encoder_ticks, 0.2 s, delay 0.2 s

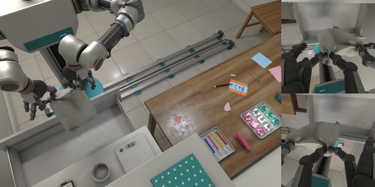R joints 101 32 -75 106 113 -97 159, 532 -100 1123, -10 20 -98, 17 -96 -21, 0, tips 0 -10 145, 23 100 132, 0 7 145, -23 99 132. L joints 110 20 -96 78 -61 89 -39, 531 21 1135, -10 -20 -98, -12 -97 21, 1, tips 0 11 145, 23 -64 146, 0 -7 144, -23 -64 147. Torso joints 668. Base. Camera 1050 36 1857, -42 25 -87, 50 87 1
3192,2415,1198,3260,3333,943,3855,0,0,-10,145,23,100,132,0,7,145,-23,99,132,3305,2279,960,2936,1359,3060,1599,1,0,11,145,23,-64,146,0,-7,144,-23,-64,147,668,0,0,2048

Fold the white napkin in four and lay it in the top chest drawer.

3215,2412,1204,3273,3305,945,3863,0,0,-8,144,23,102,129,0,1,142,-23,99,132,3334,2290,968,2953,1331,3049,1604,0,0,7,144,23,-64,146,0,-1,141,-23,-64,146,668,0,0,2048
